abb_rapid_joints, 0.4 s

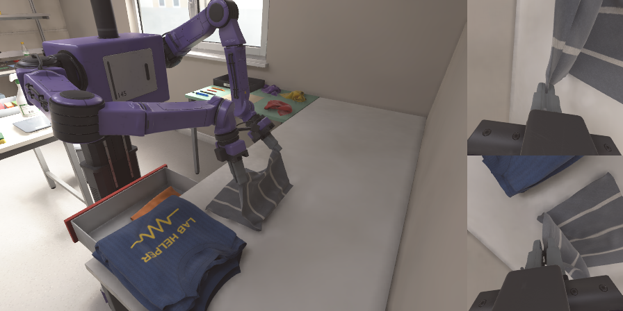R joints 87 24 81 93 -86 -88 -143, 555 -42 961, 32 0 -95, -84 47 -28, 10. L joints 126 4 2 115 -15 46 -106, 573 236 931, 77 -5 -64, -64 5 -77, 3. Torso joints 827. Base. Camera 843 -617 1416, -41 76 -50, 88 48 0
T_ROB_R: MoveAbsJ [86.8,24.1,80.6,92.9,-85.8,-87.8,-142.8], vmax, fine, tool0;
T_ROB_R: g_MoveTo 10.5;
T_ROB_L: MoveAbsJ [125.8,3.9,1.8,115.1,-15.5,45.7,-106.0], vmax, fine, tool0;
T_ROB_L: g_MoveTo 2.9;
Set_torso [826.8];
Set_base [0.0,0.0,0.0];

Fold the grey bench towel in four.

T_ROB_R: MoveAbsJ [85.3,26.2,76.3,101.0,-91.6,-85.5,-139.7], vmax, fine, tool0;
T_ROB_R: g_MoveTo 2.7;
T_ROB_L: MoveAbsJ [119.2,2.3,0.5,118.3,-21.0,61.4,-108.8], vmax, fine, tool0;
T_ROB_L: g_MoveTo 5.3;
